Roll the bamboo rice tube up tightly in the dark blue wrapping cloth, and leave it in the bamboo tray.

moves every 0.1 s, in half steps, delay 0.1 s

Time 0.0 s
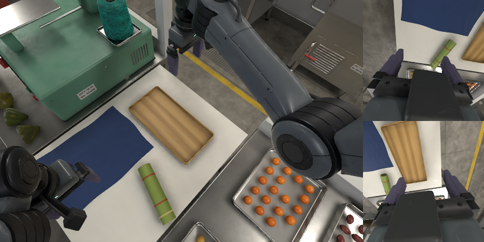C563 R508611351500600500570500572094e552563272 L445620257500600500570500572094e477569173

hold
B501497496
B505488484
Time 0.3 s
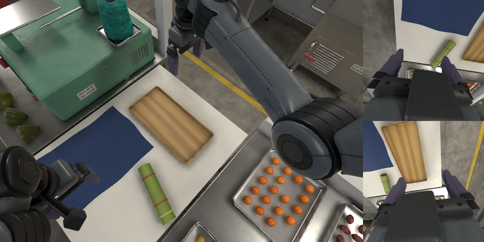C563 R508611351500600500570500572094e552563272 L445620257500600500570500572094e477569173

B509476468
B512464454
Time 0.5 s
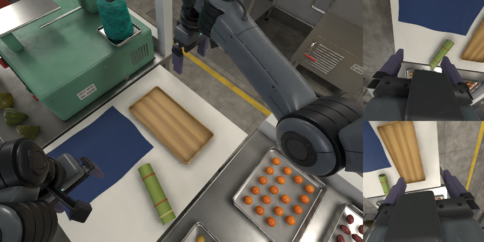C563 R515612354500600500572500569094e555563273 L448620263500600500572500569094e477569176

B514455443
B516449435
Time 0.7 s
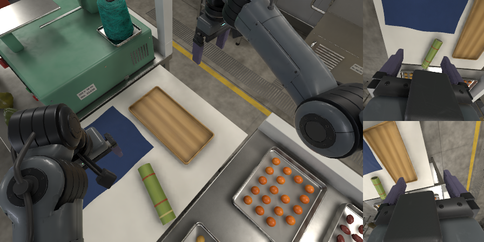C563 R532611364500600500577500564094e564563279 L458620278500600500577500564094e480569187

B517447431
B517448432
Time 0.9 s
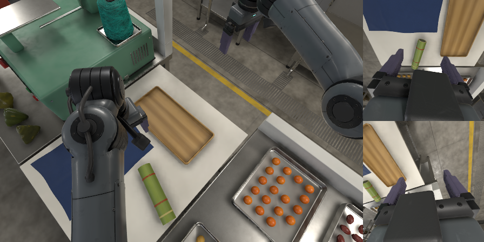C563 R556611375500600500583500555094e578563286 L474620297500600500583500555094e486569203

B516451436
B514456444
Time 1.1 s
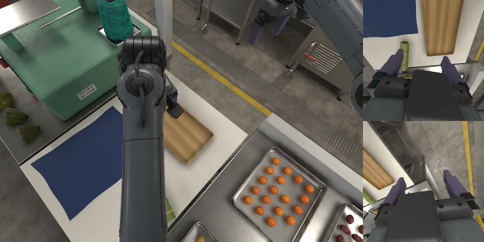C563 R581611383500600500589500546094e594563292 L491620314500600500589500546094e493569220

B511465455
B508477469
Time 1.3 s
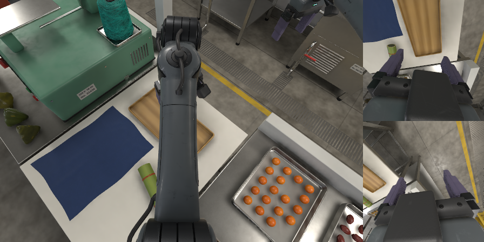C563 R602611387500600500592500539094e608563296 L506620326500600500592500539094e501569233

B504489484
hold
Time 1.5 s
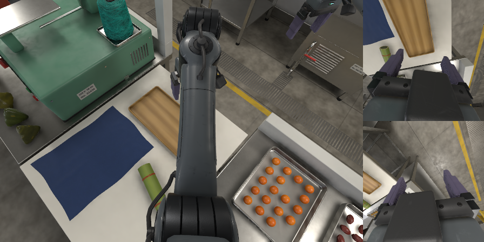C563 R612611388500600500594500535094e616563298 L514620331500600500594500535094e506569240

hold
hold
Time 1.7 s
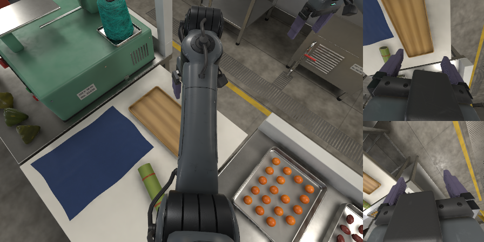C563 R612611388500600500594500535094e617563298 L514620331500600500594500535094e507569241

hold
hold
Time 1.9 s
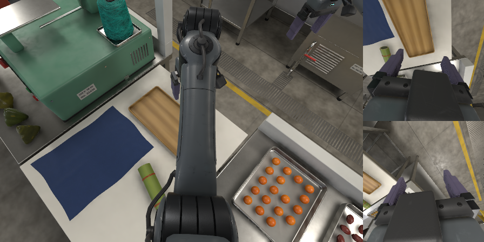C563 R611611388500600500594500535094e617563298 L514620331500600500594500535094e507569241

hold
L491504479500498500487
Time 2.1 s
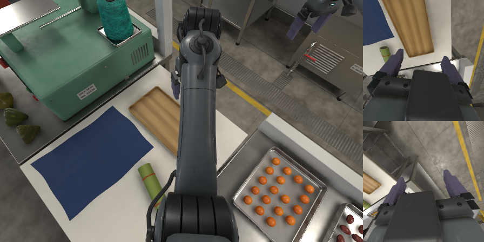C563 R611611388500600500594500535094e617563298 L514620331500600500594500535094e507569241

L481510458
L471516434500496500500
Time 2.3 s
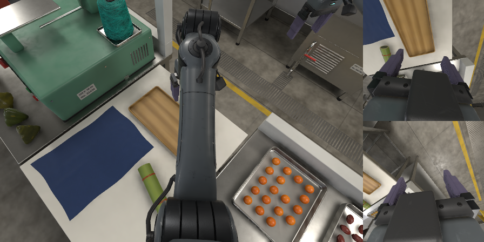C563 R612611388500600500594500535094e617563298 L512620328500600500593500536094e506570239

L465518420500494500500
L462520413500494500500
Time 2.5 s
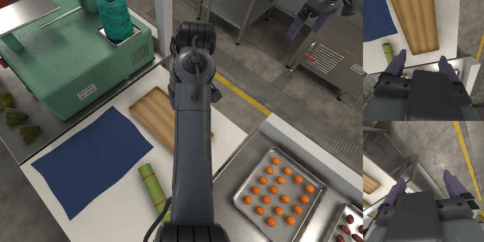C563 R611611388500600500594500535094e617563298 L509622320500600500593500537081e506571232

L462520415500496500500
L462520415498496500500
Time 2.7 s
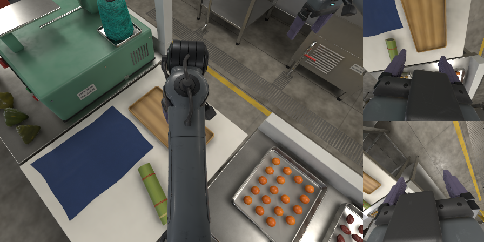C563 R611611388500600500594500535094e617563298 L505624311500600500592500539081e505573222

L464520413498494500500
L464520413500494500500
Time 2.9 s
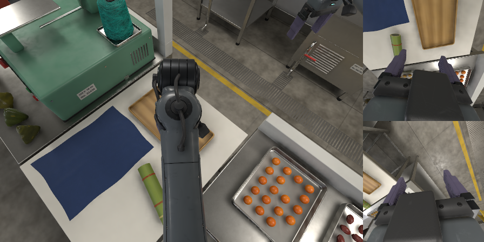C563 R611611388500600500594500535094e617563298 L501627301500600500591500541081e505573213

L462520413500494500500
L462520413500494500500
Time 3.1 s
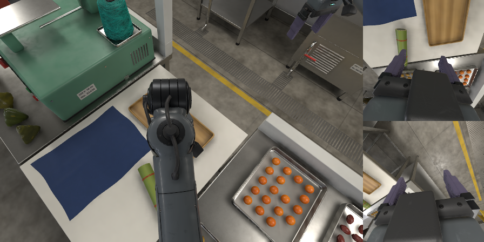C563 R611611388500600500594500535094e617563298 L497629291500600500590500543081e506572204

L462520415500494502500
L464520415498494502500
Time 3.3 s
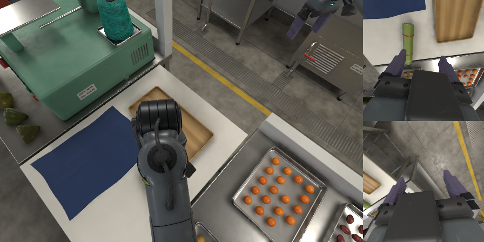C563 R611611388500600500594500535094e617563298 L493631282500600500589499545081e509570195

L465518418498496500500
L471514434500496500500
